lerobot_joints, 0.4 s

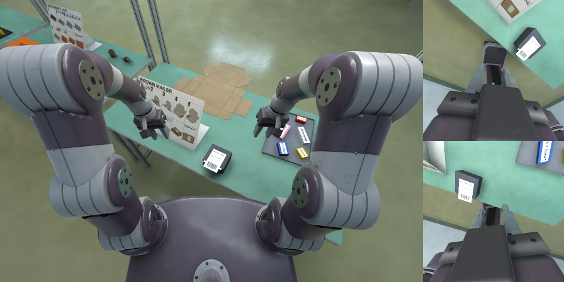R joints 6 8 22 108 10 42 -14, 396 -202 315, 1 12 -99, 1 -99 -12, 40. L joints 7 15 10 117 11 40 -15, 388 200 313, 0 -12 -99, 0 -99 12, 40. Torso joints 879. Base. Head 0 58. Camera 7 -2 880, 53 0 -85, 0 -100 0
{"right_j1.pos": 6.4, "right_j2.pos": 8.3, "right_j3.pos": 22.5, "right_j4.pos": 108.2, "right_j5.pos": 10.3, "right_j6.pos": 41.8, "right_j7.pos": -14.4, "right_grip.pos": 42, "left_j1.pos": 7.0, "left_j2.pos": 14.6, "left_j3.pos": 10.2, "left_j4.pos": 116.9, "left_j5.pos": 11.1, "left_j6.pos": 40.1, "left_j7.pos": -15.4, "left_grip.pos": 43, "t1.pos": 878.6, "forward.pos": 0.0, "left.pos": 0.0, "turn_left.pos": 0.0, "pan.pos": 0.0, "tilt.pos": 58.1}

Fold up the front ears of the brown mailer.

{"right_j1.pos": 6.4, "right_j2.pos": 8.3, "right_j3.pos": 22.5, "right_j4.pos": 108.1, "right_j5.pos": 10.3, "right_j6.pos": 41.8, "right_j7.pos": -14.4, "right_grip.pos": 42, "left_j1.pos": 7.0, "left_j2.pos": 14.6, "left_j3.pos": 10.2, "left_j4.pos": 116.8, "left_j5.pos": 11.0, "left_j6.pos": 40.1, "left_j7.pos": -15.3, "left_grip.pos": 43, "t1.pos": 878.6, "forward.pos": 41.0, "left.pos": 32.8, "turn_left.pos": -2.6, "pan.pos": 0.0, "tilt.pos": 58.0}
